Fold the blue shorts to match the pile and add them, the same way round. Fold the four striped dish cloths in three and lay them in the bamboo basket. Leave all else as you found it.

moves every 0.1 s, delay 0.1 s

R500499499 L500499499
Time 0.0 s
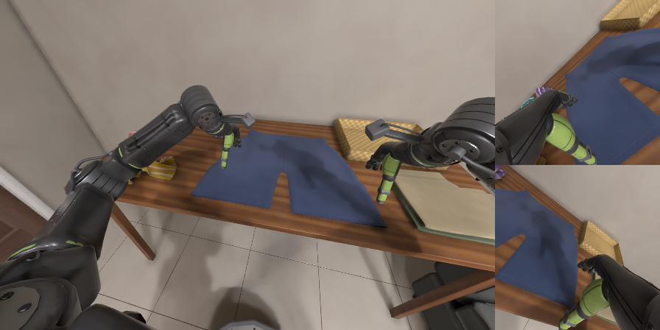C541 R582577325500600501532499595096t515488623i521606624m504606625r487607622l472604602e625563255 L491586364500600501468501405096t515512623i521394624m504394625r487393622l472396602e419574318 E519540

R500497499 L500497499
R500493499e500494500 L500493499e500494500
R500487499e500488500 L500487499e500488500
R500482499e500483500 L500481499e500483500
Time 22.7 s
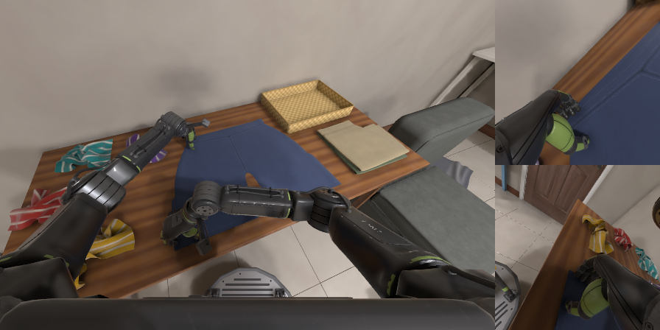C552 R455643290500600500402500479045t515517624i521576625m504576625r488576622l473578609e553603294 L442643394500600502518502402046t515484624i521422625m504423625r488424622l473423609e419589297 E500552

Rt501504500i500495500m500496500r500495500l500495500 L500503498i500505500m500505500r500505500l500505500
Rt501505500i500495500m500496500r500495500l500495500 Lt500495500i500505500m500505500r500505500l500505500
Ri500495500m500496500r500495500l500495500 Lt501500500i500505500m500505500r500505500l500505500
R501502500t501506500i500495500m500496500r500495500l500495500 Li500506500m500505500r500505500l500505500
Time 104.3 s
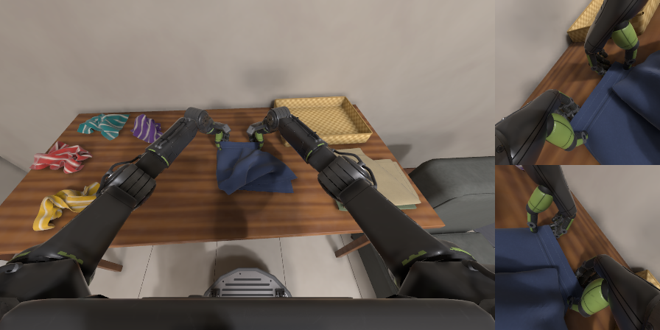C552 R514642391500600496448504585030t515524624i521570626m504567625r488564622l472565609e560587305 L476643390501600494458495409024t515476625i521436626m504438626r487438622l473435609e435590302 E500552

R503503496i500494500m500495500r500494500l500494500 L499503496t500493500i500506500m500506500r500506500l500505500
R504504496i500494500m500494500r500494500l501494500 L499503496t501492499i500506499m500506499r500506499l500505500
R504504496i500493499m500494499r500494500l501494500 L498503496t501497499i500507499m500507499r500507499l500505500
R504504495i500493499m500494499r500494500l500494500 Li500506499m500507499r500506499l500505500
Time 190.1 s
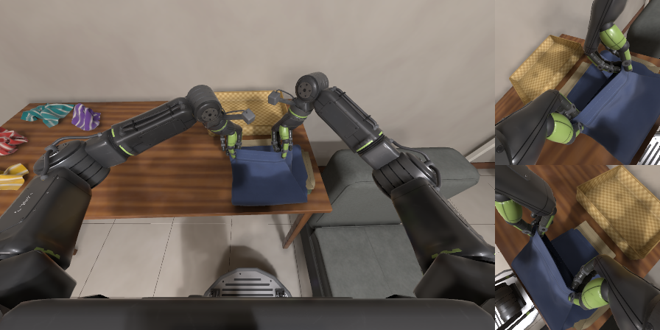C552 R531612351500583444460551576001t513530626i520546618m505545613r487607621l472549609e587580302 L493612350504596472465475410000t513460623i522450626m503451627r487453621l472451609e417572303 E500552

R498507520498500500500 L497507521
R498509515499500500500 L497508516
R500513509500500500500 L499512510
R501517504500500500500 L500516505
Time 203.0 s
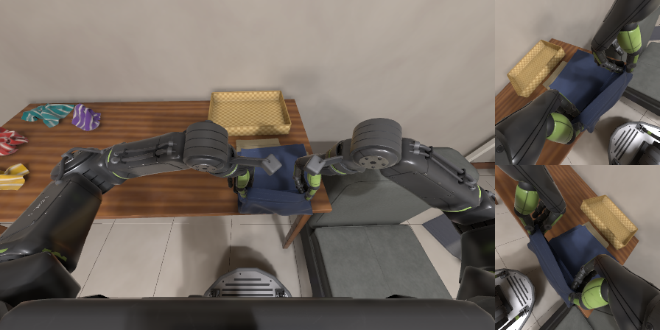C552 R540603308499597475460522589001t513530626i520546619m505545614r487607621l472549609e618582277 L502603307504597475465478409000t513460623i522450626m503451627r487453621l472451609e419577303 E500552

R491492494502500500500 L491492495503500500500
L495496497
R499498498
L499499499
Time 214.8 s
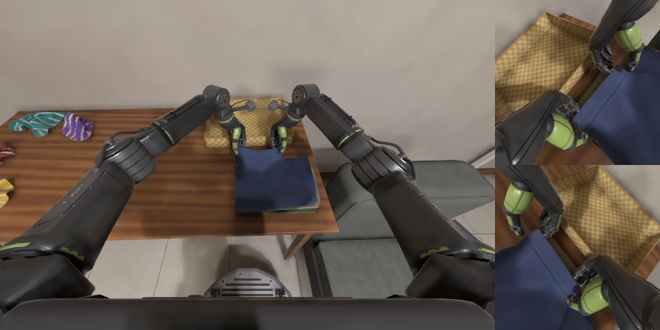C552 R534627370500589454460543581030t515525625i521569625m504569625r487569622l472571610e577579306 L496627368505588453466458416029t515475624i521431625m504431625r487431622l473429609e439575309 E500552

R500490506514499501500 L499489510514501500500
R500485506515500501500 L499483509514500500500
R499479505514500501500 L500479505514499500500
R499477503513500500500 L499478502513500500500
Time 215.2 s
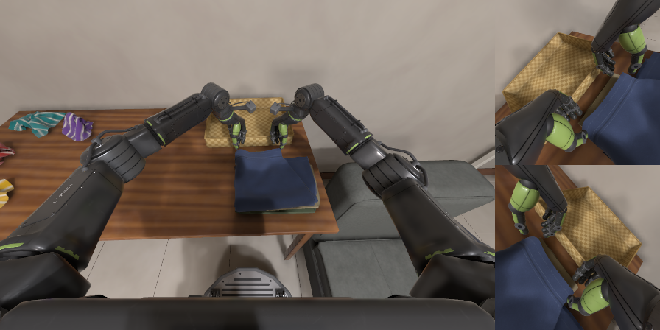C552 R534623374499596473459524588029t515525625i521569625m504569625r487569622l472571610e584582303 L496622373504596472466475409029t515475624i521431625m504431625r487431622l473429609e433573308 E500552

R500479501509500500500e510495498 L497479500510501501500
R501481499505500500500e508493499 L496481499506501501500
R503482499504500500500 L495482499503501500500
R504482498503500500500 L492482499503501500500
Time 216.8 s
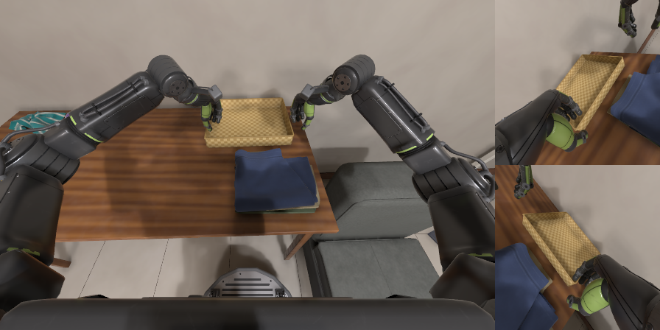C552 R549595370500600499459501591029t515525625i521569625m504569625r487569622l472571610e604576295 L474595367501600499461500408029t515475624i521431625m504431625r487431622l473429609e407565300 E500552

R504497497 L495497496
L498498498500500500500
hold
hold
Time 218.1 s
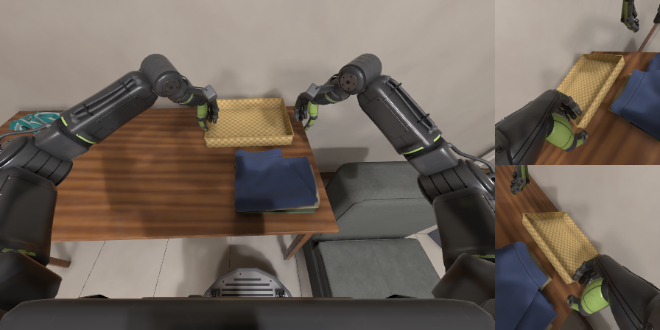C552 R550594369500600500459500591029t515525625i521569625m504569625r487569622l472571610e606575293 L472594366500600500461500408029t515475624i521431625m504431625r487431622l473429609e404565298 E500552

R502497495501499500500 L493497494e492496495
R505494491502499501500 L483494490501501499500
R508491486502498501500 L473491485502501499500
R510489483502497501500 L467489481503501499500
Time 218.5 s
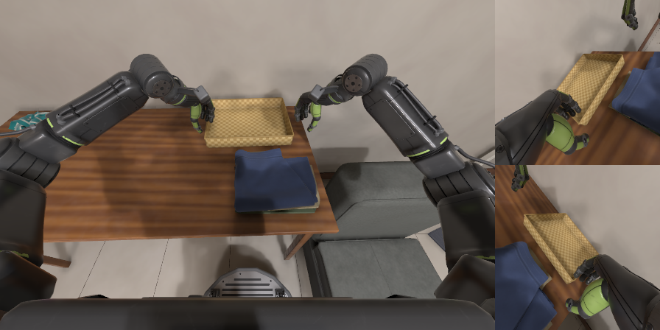C552 R551593366499600501458498591043t515518625i521576625m504576625r487577622l472579610e607575291 L468592363501600501460501408043t515482624i521424625m504424625r487424622l473421609e400563295 E500552

R511488482502497501500 L464488480503502499500
R511488481502497501500 L463488480502502498500
R511488481503497502500 L463488480502502498500
R512489482503498502500 L463489479502502499500
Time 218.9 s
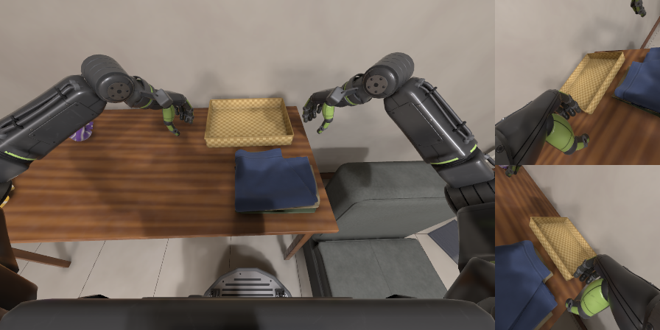C552 R556588359498600505454495589043t515518624i521576625m504576625r487577622l472579610e614574286 L452588355503600505458506409044t515482624i521424625m504423625r487424622l473421609e388562283 E500552

R512488482502498502500 L464489479502502499500
R512488482502497501500 L464488480502501499500
R512489481502497501500 L463488480502501499500
R512489482502497501500 L464488480503502499500
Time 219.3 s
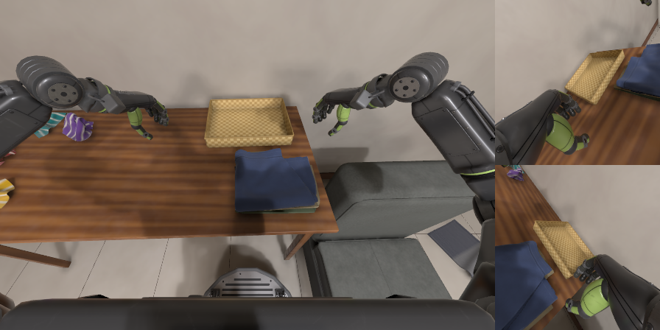C552 R561583352495599509451490586043t515518624i521576625m504576625r487577622l472579610e621573278 L437583347505600509456510411044t515482624i521424625m504423625r487424622l473421609e377559268 E500552

R511489483502497502500 L466489481503502499500
R509490485502498501500 L472491484502501499500
R507493489501499501500 L480493488501501499500
R504496494500499501500 L489496493
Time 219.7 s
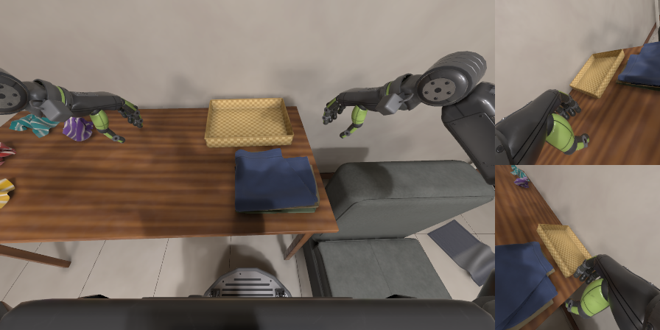C552 R565579345493599512448486584043t515518624i521576625m504576625r487577622l472579610e627570271 L423579340506599512454514412044t515482624i521424625m504423625r487424622l473421609e372554252 E500552

L496498498
hold
hold
hold
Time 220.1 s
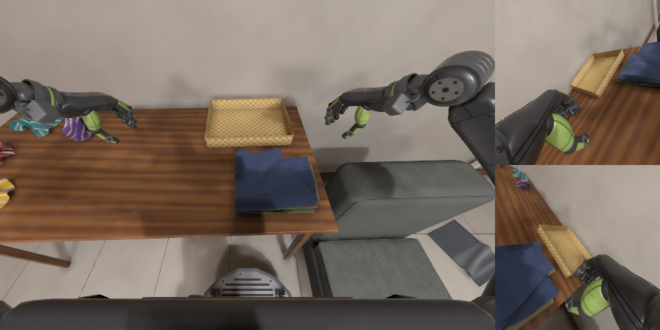C552 R566579344492599512448486584043t515518624i521576625m504576625r487577622l472579610e628570269 L421579339507599512454514413044t515482624i521424625m504423625r487424622l473421609e371553249 E500552

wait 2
R502500499
Re502497498
R501499499
hold
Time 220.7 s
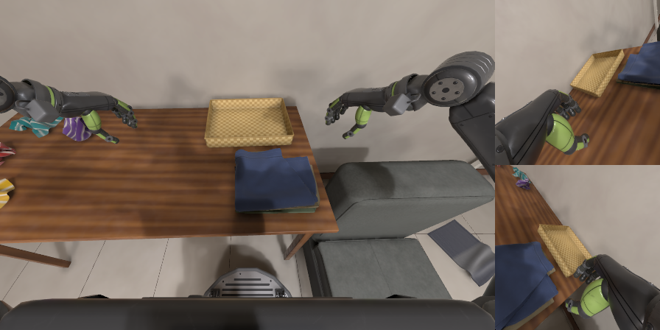C552 R566579344493599512448486584043t515518624i521576625m504576625r487577622l472579610e628569269 L421579339507599512454514412044t515482624i521424625m504423625r487424622l473421609e371553249 E500552

hold
hold
B500502500
B500506500
B500511500
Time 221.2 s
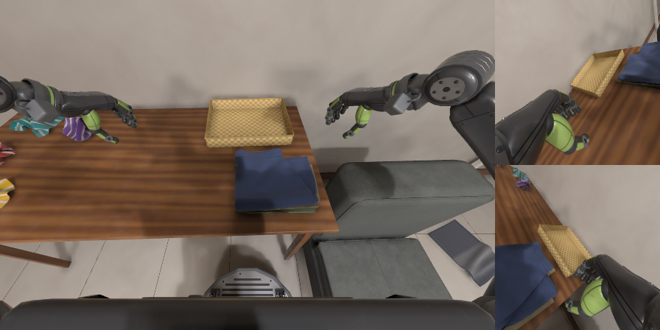C552 R566579345492599512448486584043t515518624i521576625m504576625r487577622l472579610e628569269 L421578339506599512454514412044t515482624i521424625m504423625r487424622l473421609e371553249 E500552

B500516501
B500521501
B499525501
B499530501
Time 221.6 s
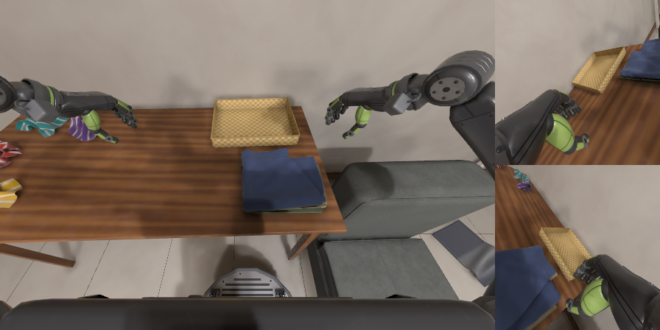C552 R566579344492599512448486584043t515518624i521576625m504576625r487577622l472579610e629569269 L421578339506599512454514412044t515482624i521424625m504423625r487424622l473421609e372553249 E500552

B499533501
B500537501
B500541501
B499545501
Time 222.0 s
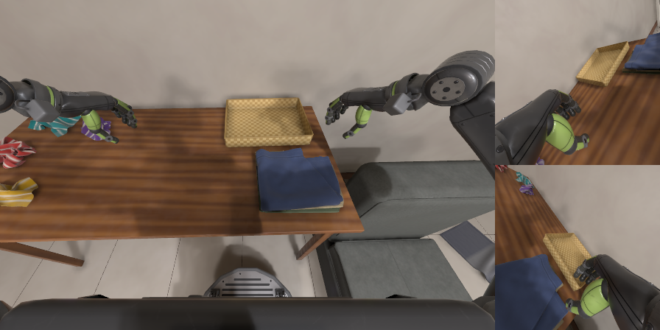C552 R566579345492599512448486584043t515518624i521576625m504576625r487577622l472579610e630569269 L421578339506599512454514412044t515482624i521424625m504423625r487424622l473421609e373553249 E500552

B499549501
B499552502
B499555502
B499558502
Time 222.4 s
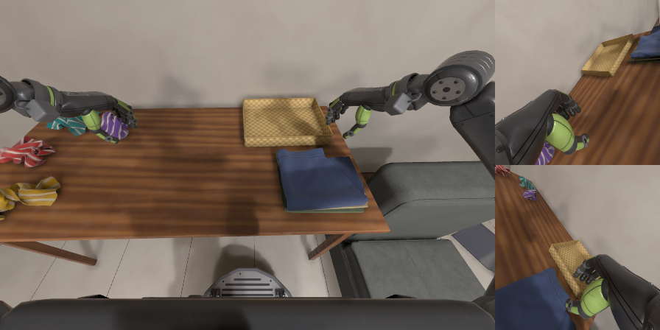C552 R566579344492599512448486584043t515518624i521576625m504576625r487577622l472579610e631569269 L421578339506599512454514412044t515482624i521424625m504423625r487424622l473421609e374553249 E500552

L499499499 B499560501
B499562501
B499564502
B499566502
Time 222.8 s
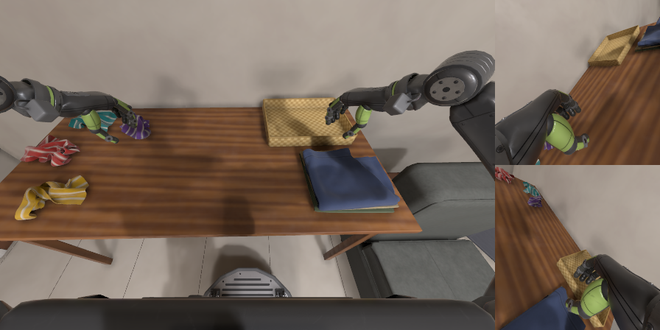C552 R566579345492599512448486584043t515518624i521576625m504576625r487577622l472579610e632569269 L421578339507599512454514412044t515482624i521424625m504423625r487424622l473421609e374553249 E500552

B498567502
B498569502
B499569502
B499570502
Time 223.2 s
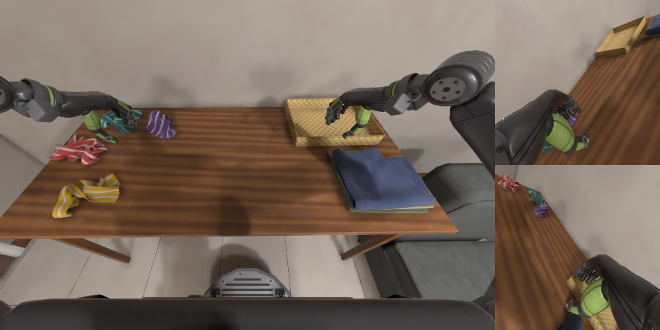C552 R566579344492599512448486584043t515518624i521576625m504576625r487577622l472579610e632569269 L421578339507599512454514412044t515482624i521424625m504423625r487424622l473421609e375553249 E500552

B499570502
B499569502
B499569502
B498569502
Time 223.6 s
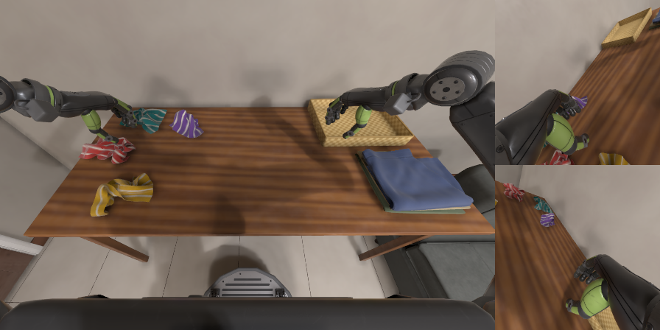C552 R566579344493599512448486584043t515518624i521576625m504576625r487577622l472579610e632569269 L421579339507599512454514412044t515482624i521424625m504423625r487424622l473421609e375553249 E500552

B498567502
B499565502
B499564502
B499562502
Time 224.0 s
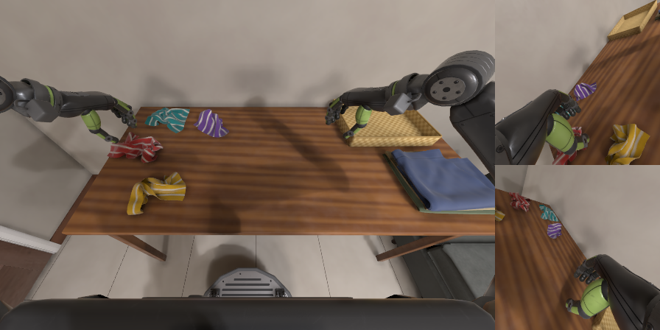C552 R566578345493599512448486584043t515518624i521576625m504576625r487577622l472579610e632569269 L421579339507599512454514412044t515482624i521424625m504423625r487424622l473421609e375553249 E500552

B499560502
B499557502
B499554501
B499551501
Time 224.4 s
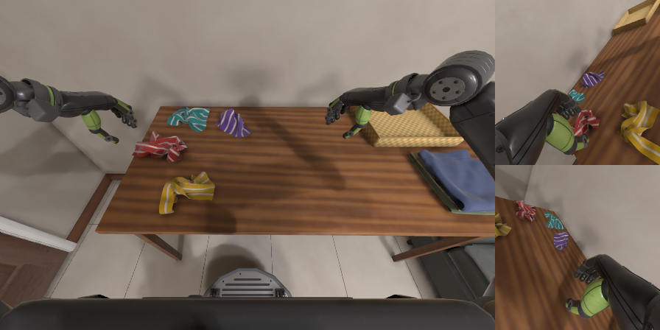C552 R566579344493599512448486584043t515518624i521576625m504576625r487577622l472579610e632569269 L421579339507599512454514412044t515482624i521424625m504423625r487424622l473421609e374553249 E500552

B499548501
B499544502
B499540502
B499537501
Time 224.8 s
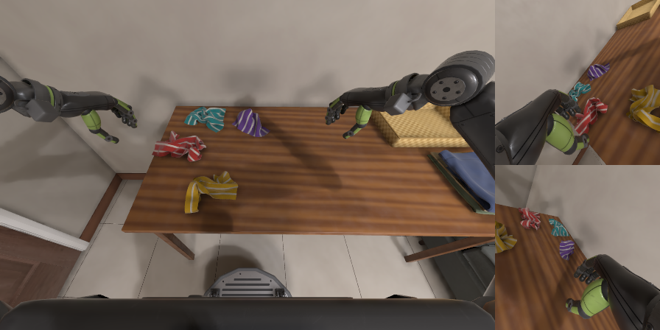C552 R567579344493599512448486584043t515518624i521576625m504576625r487577622l472579610e631569269 L421579339507599512454514412044t515482624i521424625m504423625r487424622l473421609e374553249 E500552

B500533500
B500528501
B500524501
B500520501
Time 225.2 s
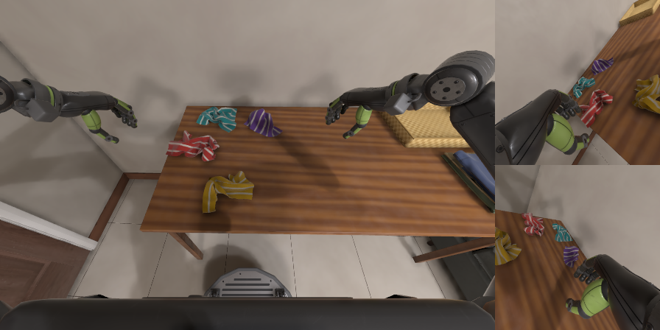C552 R567579344493599512448486584043t515518624i521576625m504576625r487577622l472579610e630569269 L422579339507599512454514412044t515482624i521424625m504423625r487424622l473421609e373553249 E500552

B500515500
B499510500
B499506500
hold
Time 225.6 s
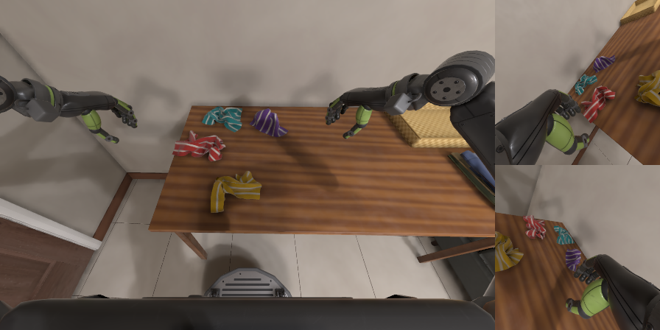C552 R567579344493599511448486584043t515518624i521576625m504576625r487577622l472579610e629569269 L422579339507599512454514412044t515482624i521424625m504423625r487424622l473421609e372553249 E500552

hold
hold
hold
hold
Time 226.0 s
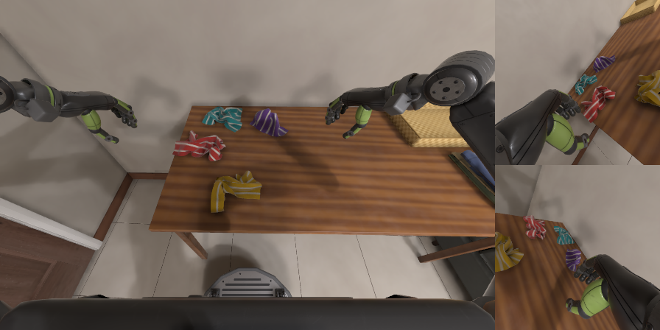C552 R566579345492599512448486584043t515518624i521576625m504576625r487577622l472579610e628569269 L421578339507599512454514412044t515482624i521424625m504423625r487424622l473421609e371553249 E500552

hold
R496502496500501500500t500506500i500495500m500495500r500495500l500497500 L505501500500502500500t500496500i500501500m500501500r500503500l500503500
R492505494499503500500 L512504503500505501500t501483497i500508499m500505499
R484511490499505500500i500495500m500495500r500495500l500497500 L522510506499508501500t500493500i500504500m500502500
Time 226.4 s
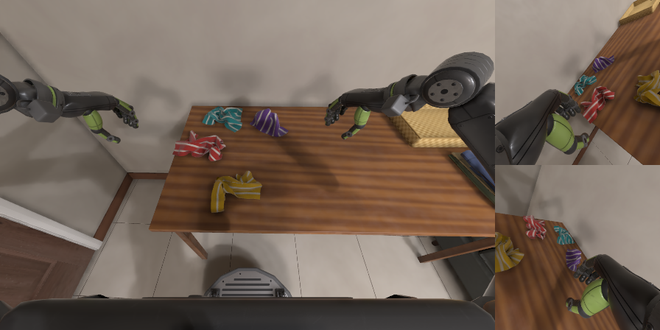C552 R565580344493599511449486585037t515521625i521573625m504574625r487574622l472577610e628569269 L423579340507599512452514413040t515480624i521425625m504424625r487425622l473423609e371554249 E500552

R478516487499506499500t500505499i500498500m500499500l500496500 L529514508499511501500t501481495i500511498m500506499
R474519485498507499500t501513497i499495499m500497499 L533517509499513502500t499508502i500498501m500500501
R473520485498508499500t500499500i499500500m500499500 L534519509499514502500
R474521486498508499500i500501500 L534520508499514502500
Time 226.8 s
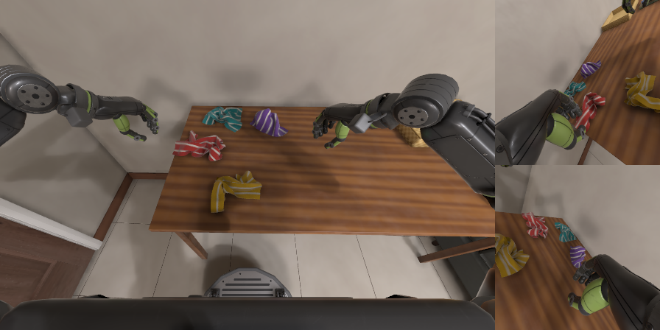C552 R555587339495599510457489590023t516531623i521568625m504570625r487571622l472573610e626572271 L435586344506599509437511423027t515471623i521431625m504428625r487427622l473424609e374558260 E500552

R474522487498507499500 L533520507499514502500i500498500
R474522487498507499500 L534520506499515502500
R474522488498508499500 L533521505499514502500
R475523489498508499500 L533521505499514501500
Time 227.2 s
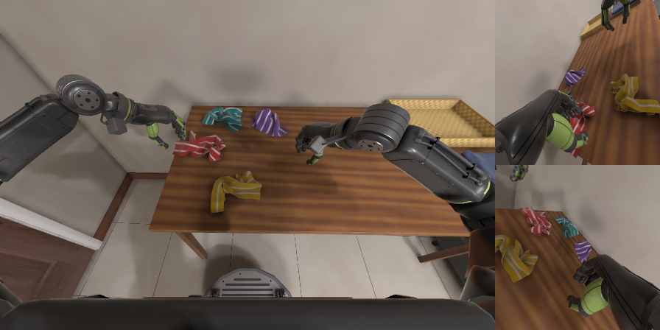C552 R544597333497600507467492594031t515524624i521570625m504570625r487571622l472573610e620579277 L450595347505600506422507438037t514479625i521427625m504427626r487427622l473424609e381565272 E500552

R475523490498507499500 L532522504499514501500e519511524
R476523491498507499500 L531522502499514502500
R476524491498508499500 L531522501499514502500
R477524492498508499500 L531523500499514502500
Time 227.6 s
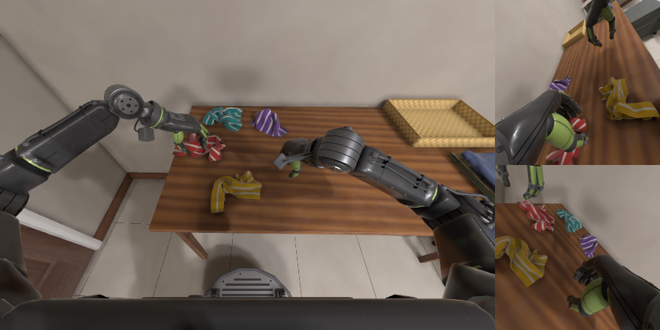C552 R534607329499600504478496598031t515524624i521570625m504570625r487571622l472573610e610587283 L463605349503600503411504456037t514479625i521427625m504427626r487427622l473424609e389570282 E500552

R477524493498507499500 L531524500499514501500
R477525495498507499500 L530523499499514501500
R477526495498508500500 L529524497499514502500
R478525496499507500500 L529524496500511501500
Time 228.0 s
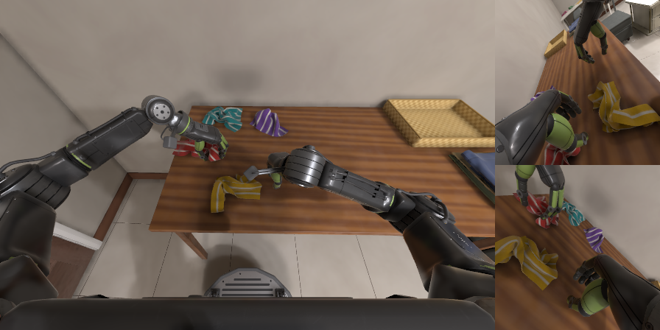C552 R523618327500600501490499599031t515524624i521570625m504570625r487571622l472573610e599596287 L476616349501600500403501476037t514479625i521427625m504427626r487427622l473424609e399576291 E500552

R479526496499506500500 L528526496500508500500
R480526497500505500500e480512501 L527525496501507500500
R481525498500504500500 L525524496501506500500
R486518499500503500500 L519519496500505500500e514507505
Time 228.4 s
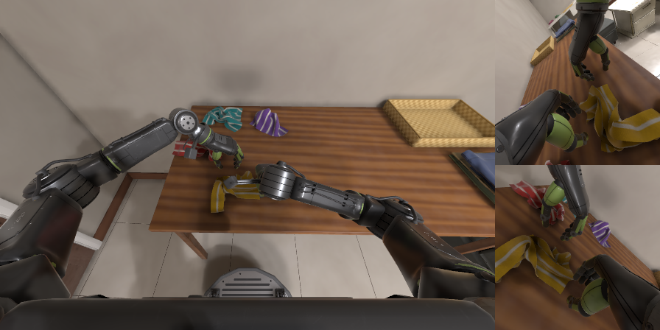C552 R514630326500600499498501600031t515524624i521570625m504570625r487571622l472573610e589602287 L488627347500600500401500488037t514479625i521427625m504427626r487427622l473424609e409581295 E500552

R492511498500502500500 L511511497500503500500
R496505499 L505504499
R499501499
hold
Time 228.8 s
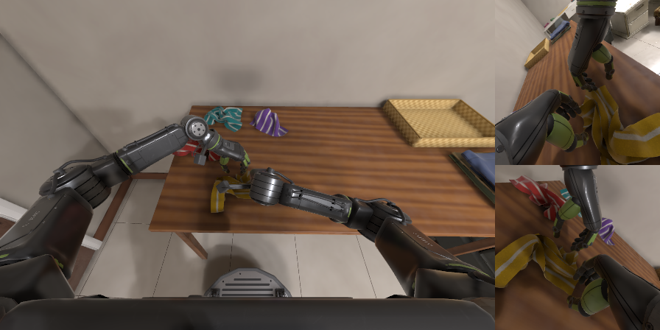C552 R511635326500600499501501600031t515524624i521570625m504570625r487571622l472573610e584605287 L492632347500600500400500492037t514479625i521427625m504427626r487427622l473424609e413584297 E500552

hold
R501502500 L501502499
R501505501 L501507499
R501510501 L502515500
R501513502 L502519501
